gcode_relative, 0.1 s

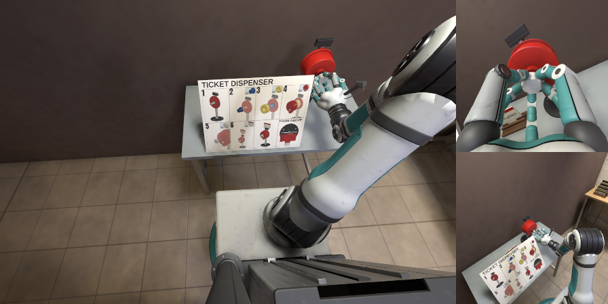R 577 -238 200, 100 4 4, 4 -6 -100, 29, tips 0 -22 145, 23 -7 145, 14 18 145, -14 18 145, -22 -7 145. Base. Camera 5 182 692, 47 -3 -88, -6 -100 0

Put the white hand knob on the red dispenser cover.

G91 G1 X3.0 Y-0.2 Z0.0 A0.0 B0.0 C0.0 S14.3
M100 (little) 0.0 -1.2 -1.0
